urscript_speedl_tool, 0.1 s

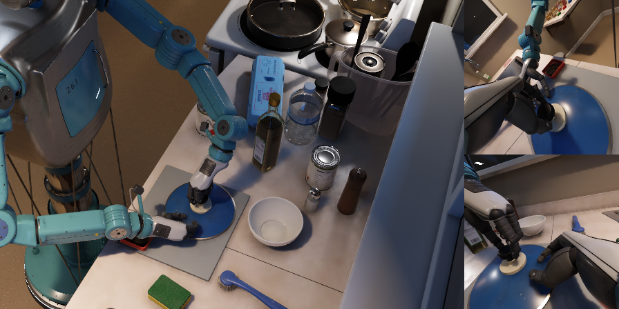R -32 1410 919, 42 62 66, 85 -1 -53, 10, tips 18 29 124, 16 64 124, 6 44 73. L 0 1370 975, 0 100 0, 56 0 83, 20, tips 9 -23 125, 21 -71 126, 7 -44 72. Camera 1448, 5 77 63, 100 -6 0

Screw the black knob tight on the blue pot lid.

speedl(in_tool([0.000, 0.000, 0.000, 0.00, 0.00, 0.00]), a=5) # right
rq_move(218) # right
set_thumb([0.000, 0.000, 0.000]) # right
set_index([0.000, 0.000, 0.000]) # right
set_middle([0.000, 0.000, 0.000]) # right
speedl(in_tool([0.000, 0.000, 0.000, 0.00, 0.00, 0.00]), a=5) # left
rq_move(252) # left
set_thumb([-0.019, -0.026, -0.001]) # left
set_index([0.018, 0.016, 0.000]) # left
set_middle([0.000, 0.000, 0.000]) # left
